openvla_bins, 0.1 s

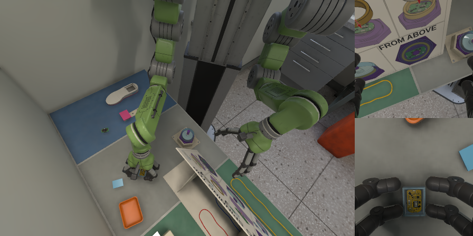R -145 229 709, -13 73 67, -98 -18 0, 26, tips 18 -21 131, 18 21 131, -18 21 131, -18 -21 131. L 177 116 590, -48 54 69, -28 -84 46, 126, tips 18 74 147, 18 -74 147, -18 -74 147, -18 74 147. Base. Camera 1553, 9 -52 -85

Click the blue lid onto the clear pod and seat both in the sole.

129 125 122 128 128 128 53 128 128 128 128 128 128 128 128 128 128 128 128 128 128 128 128 128 128 255 128 128 128 128 128 128 128 128 128 128 128 128 128 128 128
